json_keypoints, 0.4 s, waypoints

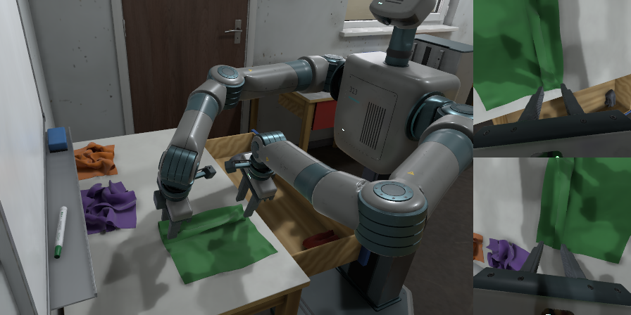R 715 -19 833, 1 -38 -92, 1 92 -38, 44. L 492 -23 832, 0 -38 -92, 0 -92 38, 44. Base. Camera 911 714 1469, -40 -77 -49, -90 44 5
{"right": {"points": [714.3, 26.6, 943.5, 714.9, -49.1, 845.0, 715.2, 10.4, 820.3]}, "left": {"points": [491.8, 22.5, 942.9, 491.6, -53.2, 844.4, 491.6, 6.2, 819.8]}, "base": [0.0, 0.0, 0.000]}

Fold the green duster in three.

{"right": {"points": [717.7, -42.9, 955.0, 718.1, -54.9, 832.3, 718.6, 1.0, 839.8]}, "left": {"points": [491.0, -57.6, 954.7, 490.8, -70.5, 832.1, 490.9, -14.6, 839.2]}, "base": [-0.1, 0.1, 0.000]}
